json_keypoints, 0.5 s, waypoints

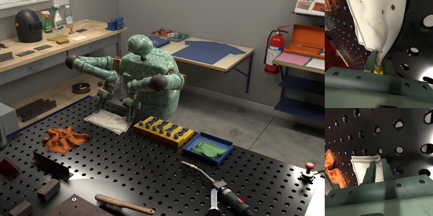R 429 -136 25, 47 -15 -87, -88 -8 -46, 18. L 446 116 28, 62 29 -73, -79 23 -57, 18. Base. Camera 1786 1235 1026, -74 -49 -47, -56 83 1
{"right": {"points": [373.3, -118.7, 130.0, 446.0, -134.9, 33.9, 412.5, -138.1, 16.6]}, "left": {"points": [372.5, 81.4, 116.0, 431.6, 120.7, 17.3, 461.4, 111.8, 38.9]}, "base": [0.0, 0.0, 0.000]}

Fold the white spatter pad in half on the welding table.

{"right": {"points": [368.4, -121.5, 157.8, 438.2, -137.0, 58.3, 392.4, -140.3, 39.1]}, "left": {"points": [352.0, 68.0, 157.8, 393.1, 107.1, 48.0, 443.0, 98.4, 79.8]}, "base": [-0.1, -0.3, 0.000]}
